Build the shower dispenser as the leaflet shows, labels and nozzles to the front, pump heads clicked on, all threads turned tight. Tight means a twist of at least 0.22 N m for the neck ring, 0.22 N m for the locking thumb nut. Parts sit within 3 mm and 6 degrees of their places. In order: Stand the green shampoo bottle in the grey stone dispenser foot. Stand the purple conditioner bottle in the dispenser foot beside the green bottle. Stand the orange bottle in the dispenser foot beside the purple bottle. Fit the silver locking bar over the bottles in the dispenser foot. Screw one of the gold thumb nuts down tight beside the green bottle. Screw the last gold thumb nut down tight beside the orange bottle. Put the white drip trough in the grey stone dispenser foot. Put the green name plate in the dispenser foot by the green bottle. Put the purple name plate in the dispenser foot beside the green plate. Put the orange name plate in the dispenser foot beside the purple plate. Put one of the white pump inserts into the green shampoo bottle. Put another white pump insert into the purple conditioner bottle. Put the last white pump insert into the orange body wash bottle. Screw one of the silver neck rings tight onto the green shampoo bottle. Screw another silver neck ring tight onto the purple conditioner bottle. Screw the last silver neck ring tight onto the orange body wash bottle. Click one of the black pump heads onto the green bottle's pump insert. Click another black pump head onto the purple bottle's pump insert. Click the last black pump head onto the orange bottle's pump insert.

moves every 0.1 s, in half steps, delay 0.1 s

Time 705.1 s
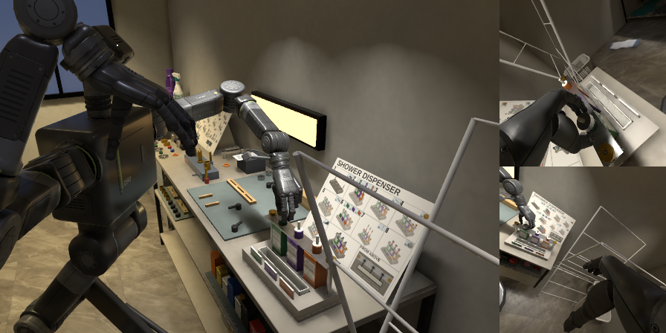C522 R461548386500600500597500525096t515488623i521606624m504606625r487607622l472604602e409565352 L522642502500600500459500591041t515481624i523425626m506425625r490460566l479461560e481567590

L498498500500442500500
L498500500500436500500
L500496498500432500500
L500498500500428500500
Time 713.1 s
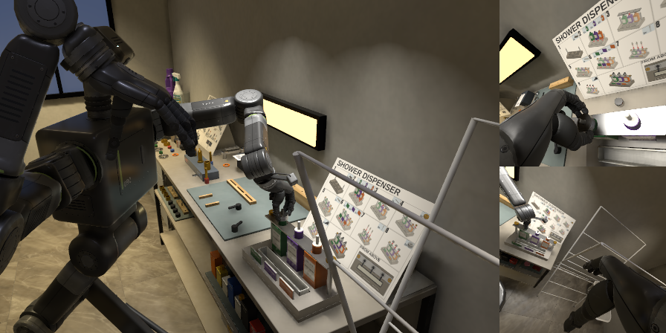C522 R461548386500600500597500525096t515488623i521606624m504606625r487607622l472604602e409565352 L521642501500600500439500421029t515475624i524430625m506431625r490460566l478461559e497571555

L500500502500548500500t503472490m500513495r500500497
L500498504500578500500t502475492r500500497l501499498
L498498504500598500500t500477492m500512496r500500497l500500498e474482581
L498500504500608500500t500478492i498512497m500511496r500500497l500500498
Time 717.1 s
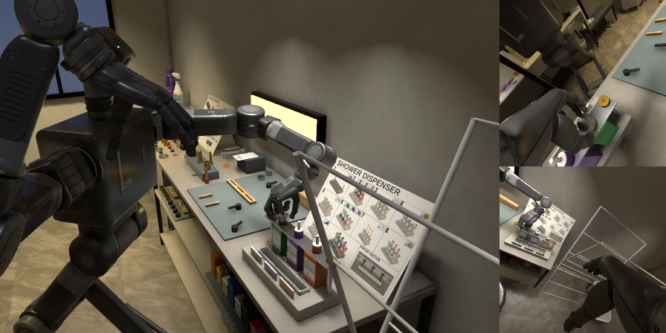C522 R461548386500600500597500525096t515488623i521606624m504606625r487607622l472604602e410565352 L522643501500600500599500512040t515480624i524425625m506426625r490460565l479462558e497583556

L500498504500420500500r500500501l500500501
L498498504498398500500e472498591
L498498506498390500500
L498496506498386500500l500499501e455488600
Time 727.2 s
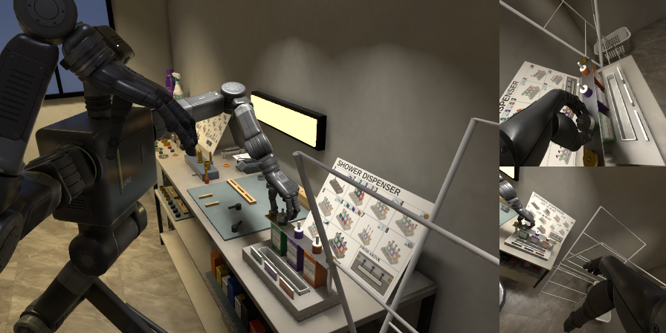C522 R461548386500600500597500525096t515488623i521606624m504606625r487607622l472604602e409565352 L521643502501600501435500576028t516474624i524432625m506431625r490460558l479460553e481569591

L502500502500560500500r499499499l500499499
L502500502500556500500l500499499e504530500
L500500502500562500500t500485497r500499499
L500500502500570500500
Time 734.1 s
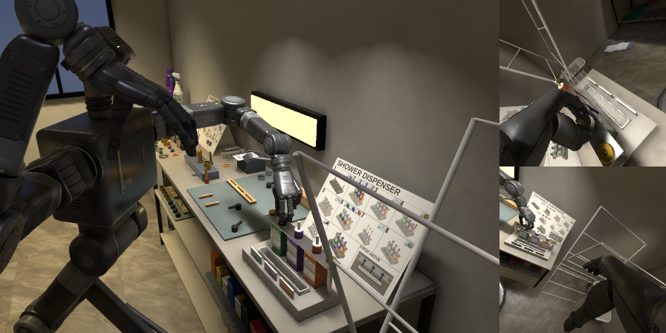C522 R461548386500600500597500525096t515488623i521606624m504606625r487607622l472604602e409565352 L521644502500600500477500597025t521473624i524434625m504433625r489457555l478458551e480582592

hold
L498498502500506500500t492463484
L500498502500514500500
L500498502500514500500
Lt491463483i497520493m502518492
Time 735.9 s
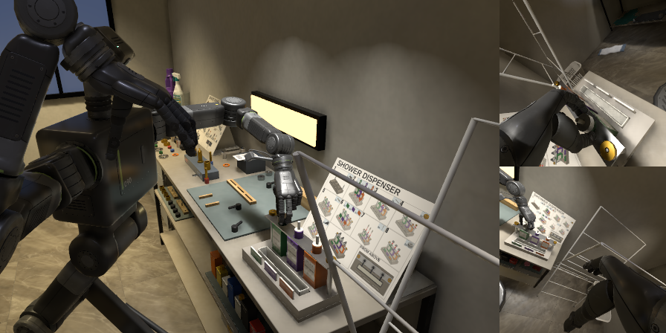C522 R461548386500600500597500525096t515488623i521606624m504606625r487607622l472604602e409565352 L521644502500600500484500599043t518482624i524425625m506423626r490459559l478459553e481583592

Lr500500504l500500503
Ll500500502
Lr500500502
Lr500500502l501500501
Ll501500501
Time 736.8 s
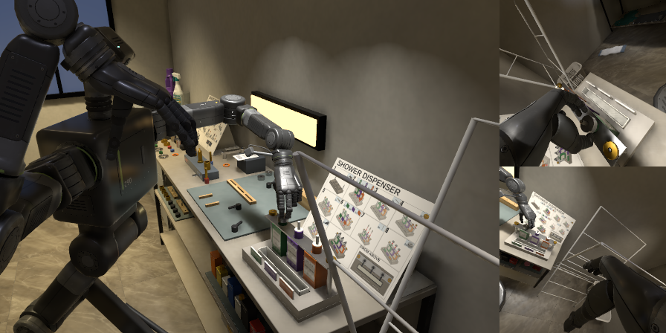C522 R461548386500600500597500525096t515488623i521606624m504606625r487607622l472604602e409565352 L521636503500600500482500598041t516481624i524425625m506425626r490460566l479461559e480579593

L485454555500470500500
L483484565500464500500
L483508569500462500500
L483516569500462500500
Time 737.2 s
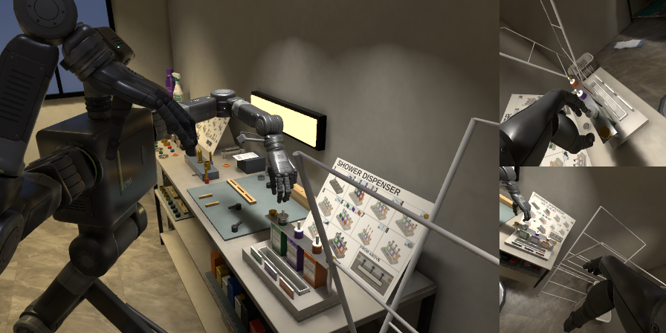C522 R461548386500600500597500525096t515488623i521606624m504606625r487607622l472604602e409565352 L518632516500600500458500591041t516481624i524425625m506425626r490460566l478461560e468577604

L483516567500462500500
L483516567500462500500
L483518569500462500500
L483518567502464500500
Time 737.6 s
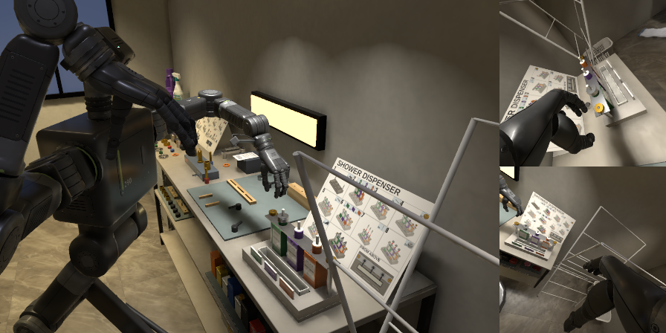C522 R461548386500600500597500525096t515488623i521606624m504606625r487607622l472604602e409565352 L514635530501600499434501576041t516481624i524425625m506425626r490460566l478461560e455579613

L483516567502462502500i500499500
L483516567500462502500
L485516567500462500500
L485518567500462500500
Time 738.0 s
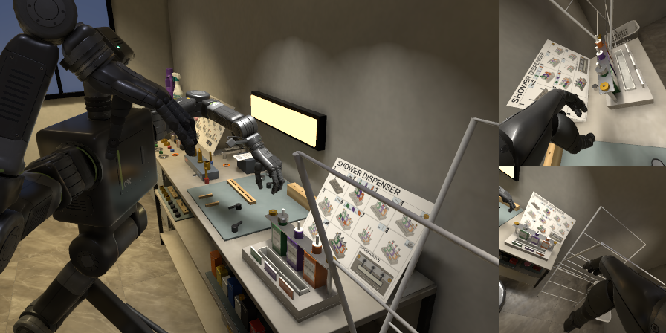C522 R461548386500600500597500525096t515488623i521606624m504606625r487607622l472604602e409565352 L511639545500600500416500554042t516481624i524424625m506425626r490460566l478461560e441581619

L487518567500462500500
L487518567502462500500
L487518567502462500500
L489516568500462500500
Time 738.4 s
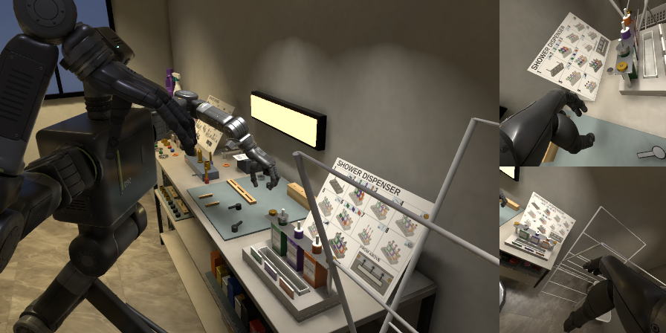C522 R461548387500600500597500525096t515488623i521606624m504606625r487607622l472604602e409565352 L508643559500600500404500529042t516481624i524424625m506425626r490460566l478461560e429581622

L491516568500462500500t499501500m500499500
L493518568500462500500e462506504
L493518568502462500500e466508504
L495516568502462500500e472506501
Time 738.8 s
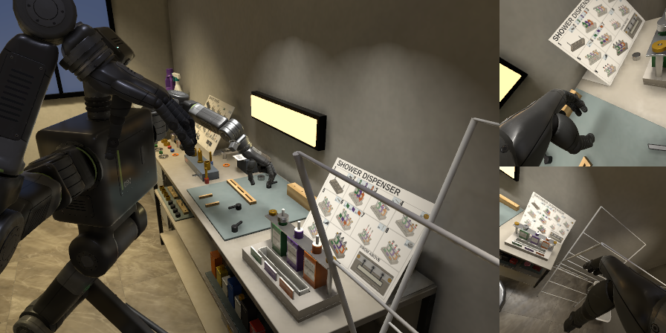C522 R461548387500600500597500525096t515488623i521606624m504606625r487607622l472604602e409565352 L505647574501600500400501500043t515482624i524424625m506424626r490460566l478461560e420582622

L495516566500462500500
L495518566500464502500
L497516568500462502500
L499516568500462500500
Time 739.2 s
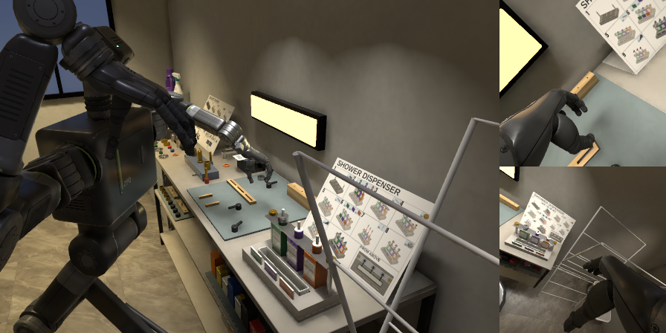C522 R461548387500600500597500525096t515488623i521606624m504606625r487607622l472604602e409565352 L504651588500600499404500473043t515482624i524424625m506424626r490460566l478461560e416581622

L499518570502462500500
L499518568502462500500
L501518566500462500500e502508500
L503516568500462500500e502508500
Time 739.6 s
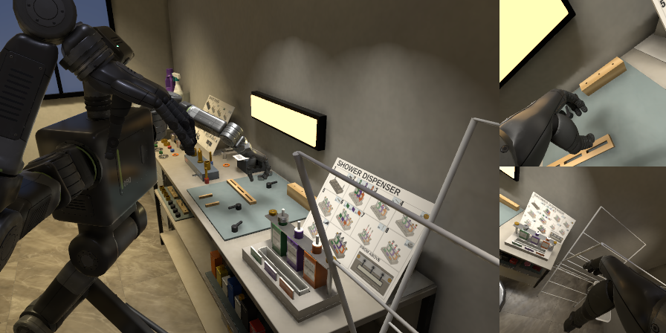C522 R461547387500600500597500525096t515488623i521606624m504606625r487607622l472604602e409565352 L504655603500600500415500447043t515482624i524424625m506424626r490460566l478461560e414582622

L505516568500462500500i500499500e508506500
L505516568502462500500
L505516568502462500500
L505516568500462500500
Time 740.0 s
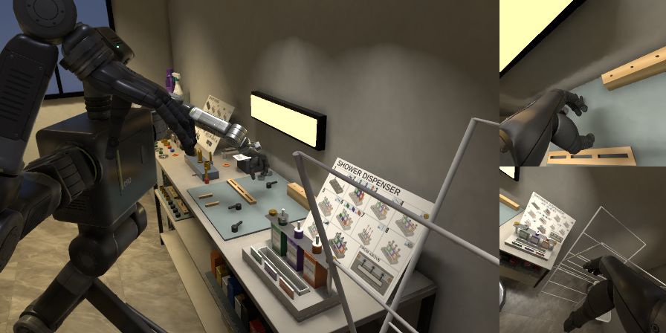C522 R461548387500600500597500525096t515488623i521606624m504606625r487607622l472604602e409565352 L504658618500600500433500426044t515482624i524424625m506424626r490460566l478461560e417582622

L507518568500462500500
L507516566502462500500
L505516566502462500500t500501500
L507516568500462500500
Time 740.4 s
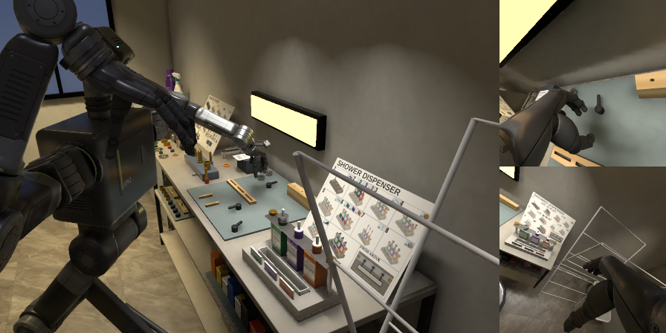C522 R461547387500600500597500525096t515488623i521606624m504606625r487607622l472604602e409565352 L506662633501600500457500410044t515482624i524424625m506424626r490460566l478461560e423582622

L507516568500462502500
L507516568500462500500
L505516566502462500500
L505514566502462500500
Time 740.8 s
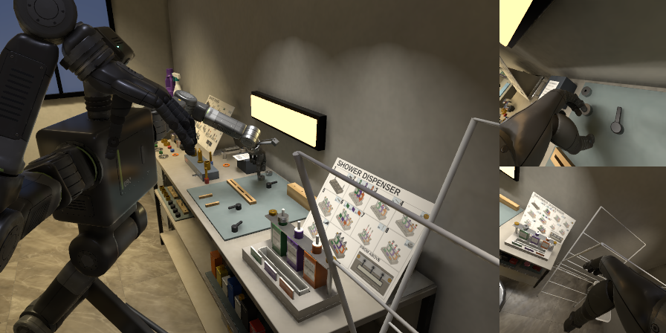C522 R461547387500600500597500525096t515488623i521606624m504606625r487607622l472604602e409565352 L507666648500600500484500401044t515483624i524424625m506424626r490460566l478461560e432582621

L505516560502466500500m500499500
L504522550500472500500
L505520530500482500500
L501508512
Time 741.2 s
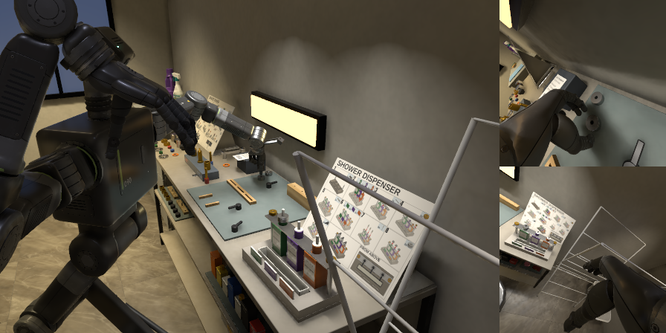C522 R461548387500600500597500525096t515488623i521606624m504606625r487607622l472604602e409565352 L507671659500600499505499400045t515483624i524424625m506423626r490460566l478461560e441583619

L500498502502498500500
hold
hold
hold
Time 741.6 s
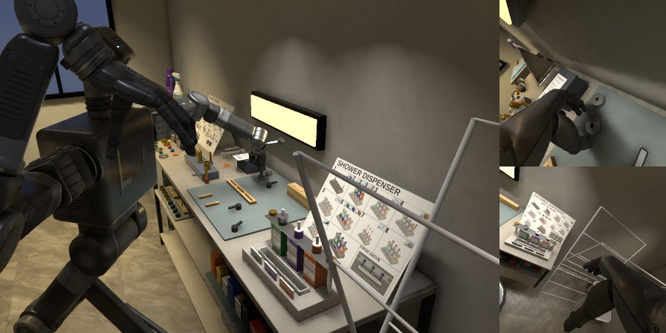C522 R461547387500600500597500525096t515488623i521606624m504606625r487607622l472604602e409565352 L507671659500600500505500400045t515483624i524424625m506423626r490460566l478461560e442583619

hold
L502498494
hold
hold
L500498498
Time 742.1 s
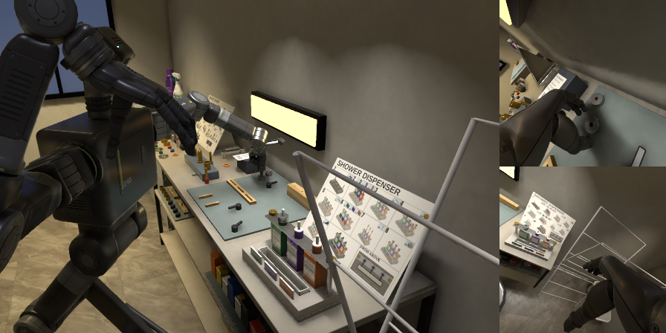C522 R461548387500600500597500525096t515488623i521606624m504606625r487607622l472604602e409565352 L508671659500600500505500400045t515483624i524424625m506423626r490460566l478461560e442583619

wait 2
L500510498
L500526498
L500534498
L502532498
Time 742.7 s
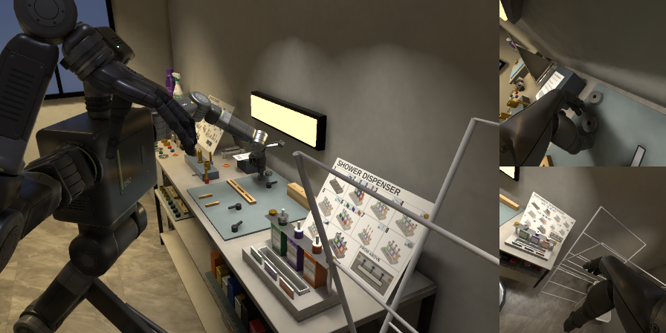C522 R461547387500600500597500525096t515488623i521606624m504606625r487607622l472604602e409565352 L508676659500600500505500400045t515483624i524424625m506423626r490460566l478461560e445584618

L500522498
hold
hold
Lt500498500i500502500m500502500
Lt500495500i500505500m500505500
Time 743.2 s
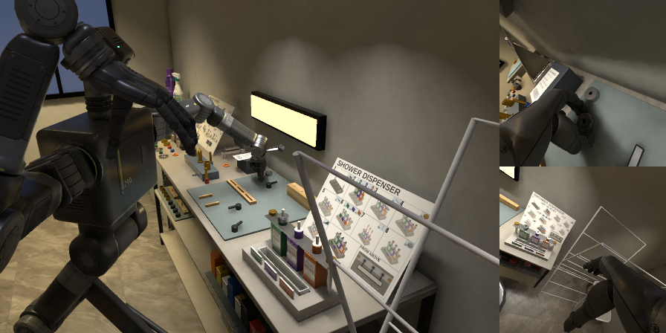C522 R461548387500600500597500525096t515488623i521606624m504606625r487607622l472604602e409565352 L508679659500600500505500400045t515483624i524424625m506423625r490460566l478461560e446585617

Li500505500m500505500
Lt500496500i500505500m500505500
Lt500496500i500505500m500505500
Lt500496500i500504500m500505500
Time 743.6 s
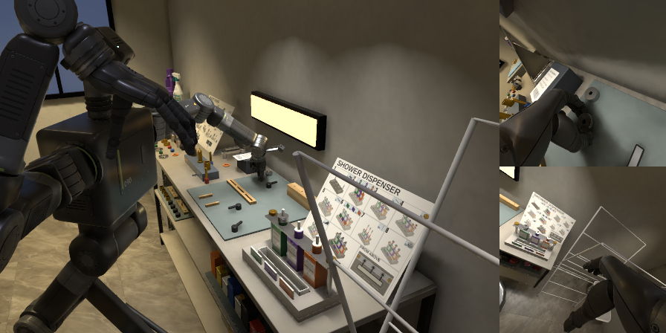C522 R461548387500600500597500525096t515488623i521606624m504606625r487607622l472604602e409565352 L508679659500600500505500400034t515478624i524430626m506429626r490460566l478461560e446585617

Lt500501500i500501500m500501500
Lt501490498i499505499m500505498r500500499l500500499
Lt502477494i498511497m500510496r500500497l501500497
L502488498t503471491i498514496m500513495
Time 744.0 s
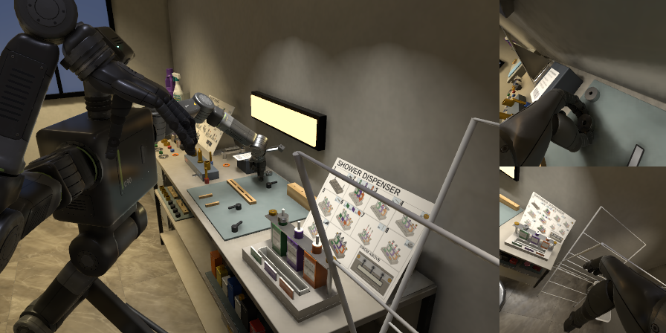C522 R461548387500600500597500525096t515488623i521606624m504606625r487607622l472604602e409565352 L508679659500600500505500400030t515476624i524432626m506432625r490460565l478461559e446585617

L502474498t502475492i499513496m499512495r500500497l501499497
L500468498t502477493r500500497l501499497
L498470500t502479494i498512497m500512496
L500478498t502481495i498511497m500510497r500500497l500500498
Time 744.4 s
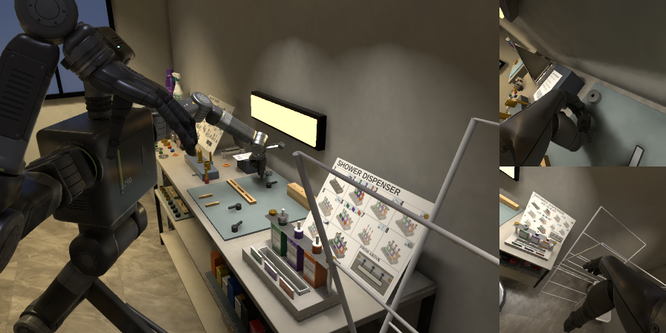C522 R461548387500600500597500525096t515488623i521606624m504606625r487607622l472604602e409565352 L508674659500600500505500400028t515475624i524433625m505432625r490460561l479460555e443583618

Lt502483496i498510498m500509498l500500498
Lt501485496i499509498m500508498r500499497l500500498
Lt501486497i499508498m500507498l500499498
Lt501489497i499506498m500506498r500499498
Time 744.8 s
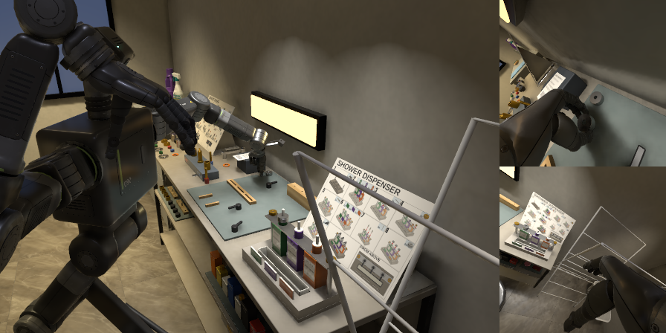C522 R461548387500600500597500525096t515488623i521606624m504606625r487607622l472604602e409565352 L508672659500600500505500400028t515476624i524433626m506432626r490460558l479460552e442583618

L503490480500498500500t501490498m500505498r500499499l500499499
L506480456500496500500t501490498i499505499l500499499
L511468430500494500500t501487497i499506499m500506498r500499499
L512460412500494502500t502484496i499508498m500507497r500499499
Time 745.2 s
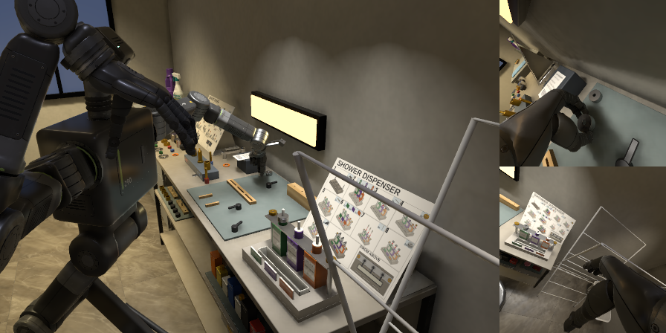C522 R461547387500600500597500525096t515488623i521606624m504606625r487607622l472604602e409565352 L508670653500600500507500400029t515476624i524432625m506432625r490459557l478459551e441583619

L513458400500494502500m500507498r500499499
L515458399500492500500t502485497r499499499
L515458399
L515460401498494502500
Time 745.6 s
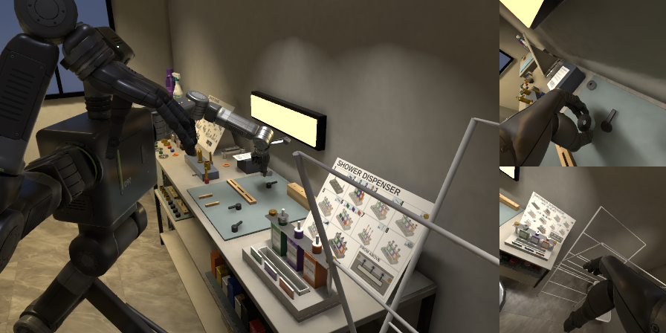C522 R461548387500600500597500525096t515488623i521606624m504606625r487607622l472604602e409565352 L511661632501600501512500401028t515476624i524433625m506432625r490457556l478458551e443582618

L515462399
L515462395498496502500t501487497i498507498m500506498e545490484
L515462397
L517460397t501488497i499506498
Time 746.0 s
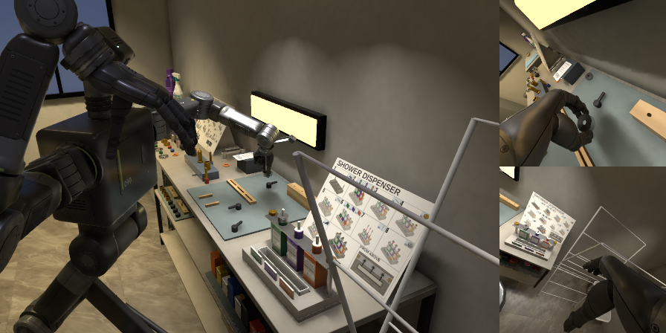C522 R461547387500600500597500525096t515488623i521606624m504606625r487607622l472604602e409565352 L514653611500600500515500401029t515476624i524433625m506432625r489457556l478458551e451580615

L515464397500498502500
L515466397t501486497i499507499
L515466397498500500500t502484496i499508498m500507497
L515466397498502500500t502483496m500508497e558484461
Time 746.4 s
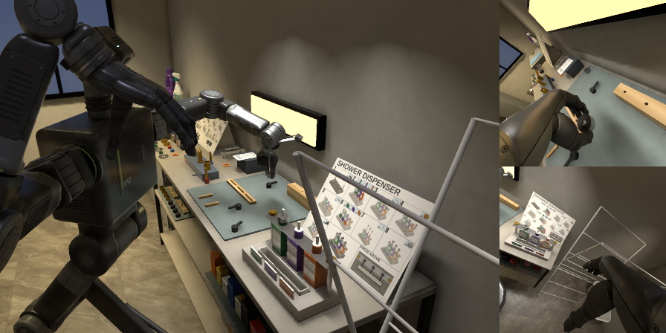C522 R461548387500600500597500525096t515488623i521606624m504606625r487607622l472604602e409565352 L517646589500600500516500401029t515476624i524433625m506432625r489457556l478458551e463579608

L513468396498504502500t502484496m500507498
L513470396500506502500
L515472395498508500500e561476441
L515474397498508500500e559454433
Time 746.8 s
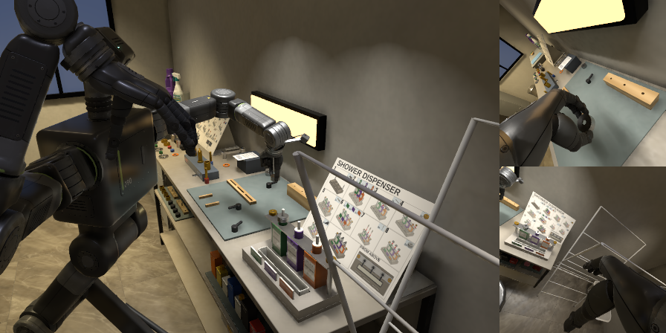C522 R461548386500600500597500525096t515488623i521606624m504606625r487607622l472604602e409565352 L520640566499600499513500401028t515476624i524433625m506432625r489457556l478458551e476575597

Re494500498 L515474397498510500500e556442423
L513478394500514500500e552440414
L513482396500516500500e546456414
L513482396498518502500e538464416
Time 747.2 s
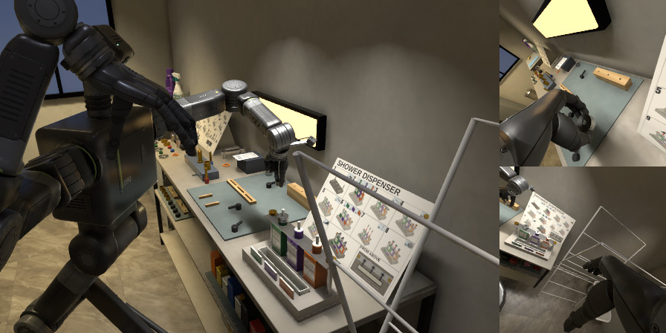C522 R461548386500600500597500525096t515488623i521606624m504606625r487607622l472604602e409565352 L524635544500600500504500400028t515476624i524433625m506432625r489457556l478458551e487564580

L515484395498522502500e534464407
L515488395498524500500e528474411
L513490394498526498500e524490417
L513492394498528500500e520498419
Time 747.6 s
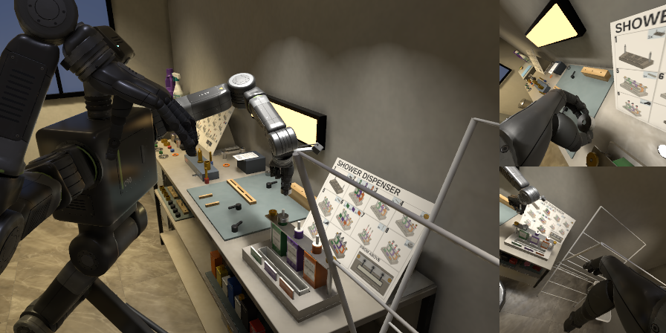C522 R461548386500600500597500525096t515488623i521606624m504606625r487607622l472604602e410565352 L527632521499600499488499401028t515476624i524433625m506432625r489457556l478458551e494559561

L513492396498528500500e516498417
L513494396498528500500
L513492396498528498500
L513494400498528498500
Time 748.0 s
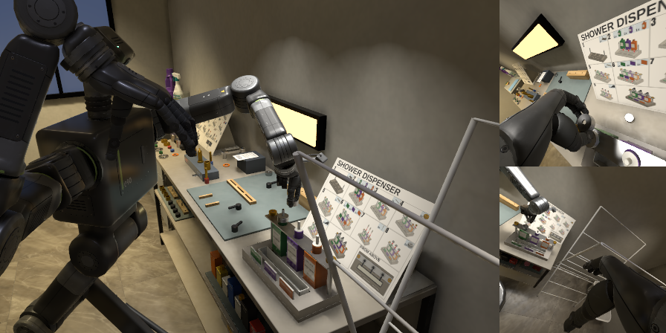C522 R461548386500600500597500525096t515488623i521606624m504606625r487607622l472604602e410565352 L530631498498600499468498405028t515476624i524433625m506432625r489457556l478458551e496559542

L510500420498522498500
L507508446498514500500
L503508474498508500500
L500502494
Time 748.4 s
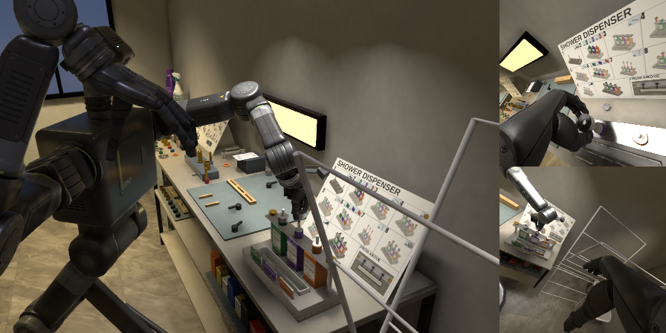C522 R461548386500600500597500525096t515488623i521606624m504606625r487607622l472604602e410565352 L532632482498600498455498411028t515476624i524433625m506432625r489457556l478458551e497562532

hold
hold
hold
hold
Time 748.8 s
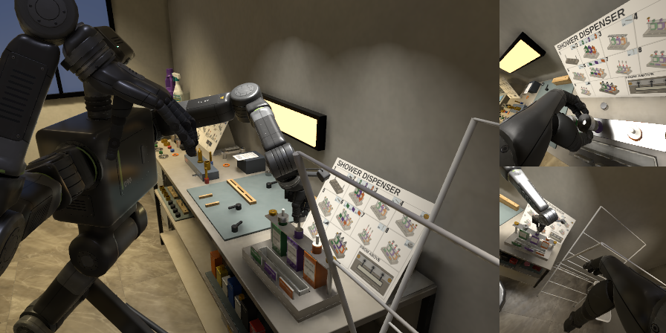C522 R461548386500600500597500525096t515488623i521606624m504606625r487607622l472604602e410565352 L532632482498600498454497411028t515476624i524433625m506432625r489457556l478458551e497562532

hold
L498498506
hold
hold
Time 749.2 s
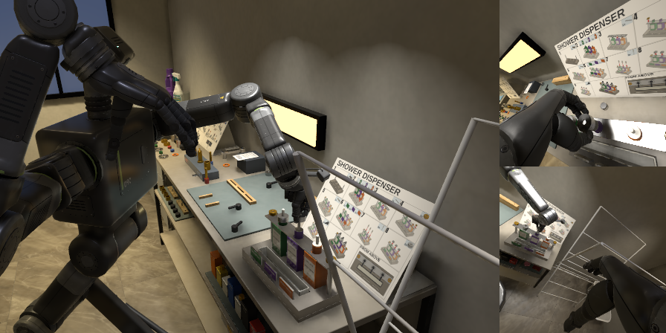C522 R461548386500600500597500525096t515488623i521606624m504606625r487607622l472604602e410565352 L532632482498600498454497411028t515476624i524433625m506432625r489457556l478458551e497562532

hold
L498502504502500498500
L498506504504500498500
L498512504e498500492
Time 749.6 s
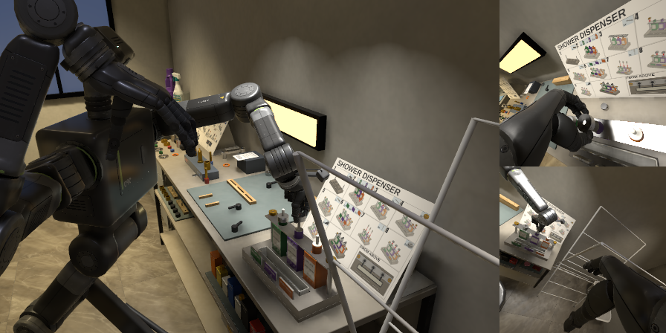C522 R461548386500600500597500525096t515488623i521606624m504606625r487607622l472604602e410565352 L532633483499600499454499411028t515476624i524433625m506432625r489457556l478458551e497562532

L498516504
L498518504
L500518504
L500518502
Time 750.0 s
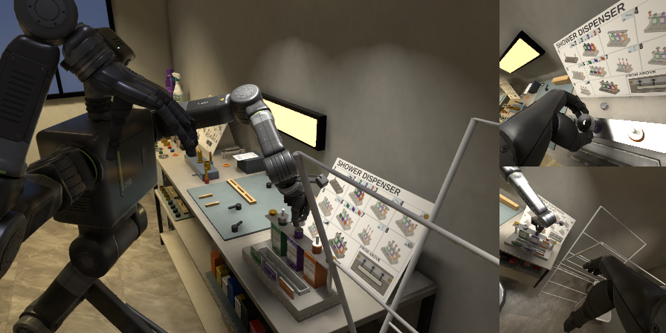C522 R461548386500600500597500525096t515488623i521606624m504606625r487607622l472604602e410565352 L532637483499600500454499411028t515476624i524433625m506432625r489457556l478458551e497564531

L498518502
L498518502
L498518502
hold
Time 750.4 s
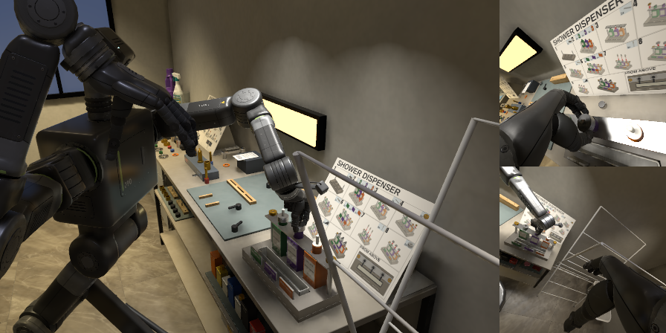C522 R461548386500600500597500525096t515488623i521606624m504606625r487607622l472604602e410565352 L532641483499600500454499411028t515476624i524433625m506432625r489457556l478458551e497566530

L498502504
hold
hold
L500500502500522500500
